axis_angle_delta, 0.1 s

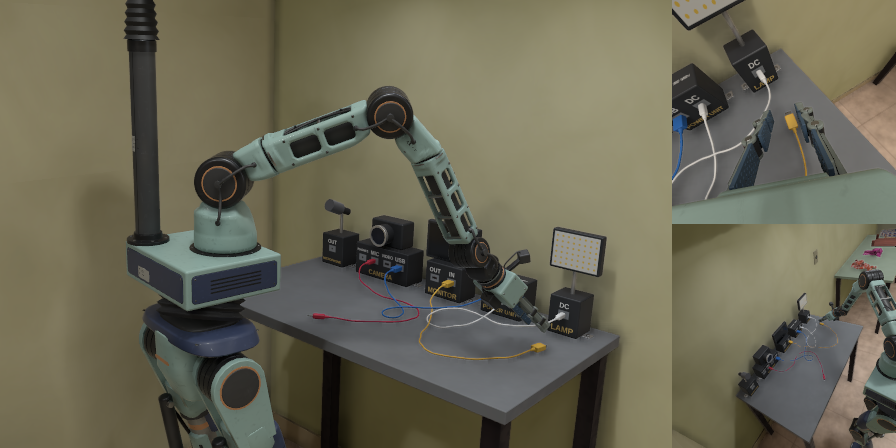R 642 -359 78, 73 -14 -67, -20 -98 -1, 40. Base. Camera -739 -1266 687, 63 74 -24, 77 -64 3

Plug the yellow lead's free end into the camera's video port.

position: -0.1 -0.4 -1.2; rotation: -0.68 0.03 -0.74 0.8
base: 0.0 0.0 0.0
